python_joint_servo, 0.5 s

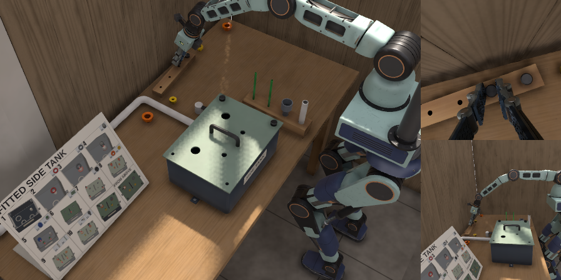R joints 3 79 8 45 -13 33 7, 811 6 65, 40 0 -92, 0 -100 0, 20. Torso joints 338. Base. Camera -113 1114 1324, 36 -52 -78, -82 -57 -1
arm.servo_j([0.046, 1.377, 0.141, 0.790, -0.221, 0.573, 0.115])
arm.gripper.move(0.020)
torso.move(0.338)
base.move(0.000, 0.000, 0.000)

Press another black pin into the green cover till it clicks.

arm.servo_j([0.034, 1.160, 0.150, 1.077, -0.248, 0.515, 0.146])
arm.gripper.move(0.000)
